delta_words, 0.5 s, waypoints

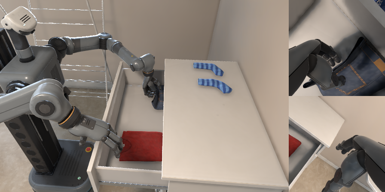R -140 568 405, 0 100 0, 100 0 -8, 96, tips 17 -13 122, 29 106 123, 6 107 125, -18 107 121. L 70 871 1022, 68 72 -11, 72 -69 -9, 36, tips 17 -22 123, 26 -73 124, 6 -75 124, -16 -84 121. Camera 931, 0 67 74, 100 1 0

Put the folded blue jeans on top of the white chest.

R right 0 L left 5 down 5 away 1 tipleft 3 close 10t500496500i500506500m500507500r501511500
